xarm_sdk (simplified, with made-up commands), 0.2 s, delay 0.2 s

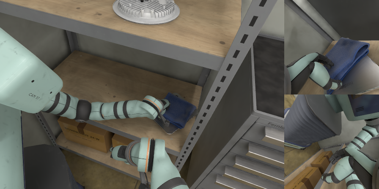R 418 -21 154, 29 19 -94, -74 67 -9, 41, tips 12 13 104, 18 66 105, 3 66 106. L 675 158 44, 13 9 -99, -84 -52 -16, 46, tips 13 -10 104, 18 -69 105, 4 -69 105. Camera 325 -264 752, 32 59 -74, 91 -42 6
right.set_servo_cartesian([417.8, -21.4, 154.4, -174.7, 19.5, -130.4])
right.set_gripper_position(428)
right.move_thumb(12.5, 12.6, 104.5)
right.move_index(17.9, 65.9, 105.0)
right.move_middle(3.2, 65.7, 105.5)
left.set_servo_cartesian([674.5, 158.3, 44.4, -170.8, 0.3, -58.3])
left.set_gripper_position(480)
left.move_thumb(12.5, -10.4, 104.0)
left.move_index(17.6, -68.5, 105.2)
left.move_middle(3.7, -68.5, 105.2)

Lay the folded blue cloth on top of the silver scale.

right.set_servo_cartesian([417.8, -21.2, 154.3, -174.7, 19.5, -130.3])
right.set_gripper_position(427)
right.move_thumb(12.6, 12.7, 104.5)
right.move_index(17.9, 66.0, 105.0)
right.move_middle(3.8, 65.8, 105.7)
left.set_servo_cartesian([677.0, 159.5, 44.7, -170.8, 0.3, -58.3])
left.set_gripper_position(367)
left.move_thumb(12.5, -16.4, 104.0)
left.move_index(17.6, -63.5, 105.2)
left.move_middle(3.7, -63.5, 105.2)
